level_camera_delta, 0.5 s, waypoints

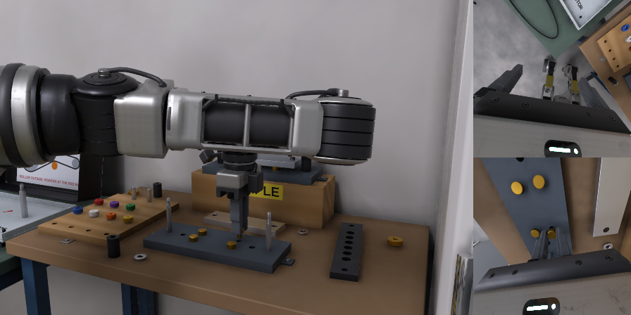R 5 313 812, 0 100 0, 42 0 91, 17. L -604 103 795, 0 100 0, 98 0 18, 110. Base. Camera 347, 0 21 98, 100 0 0

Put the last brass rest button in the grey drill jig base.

R499510500500500500483 B500500500
